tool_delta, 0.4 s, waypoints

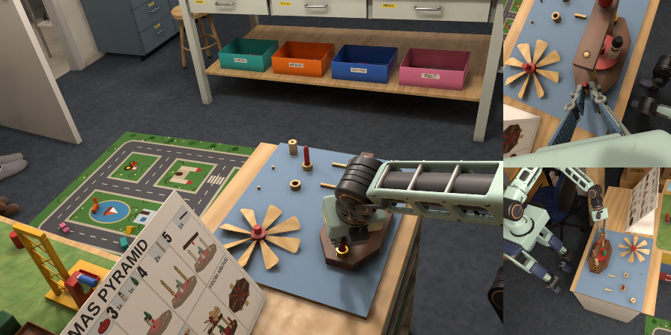R 86 695 652, -5 88 47, 99 0 11, 13. Camera 788, -9 60 80, 99 14 0

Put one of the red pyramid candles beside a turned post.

R500500501500499500513
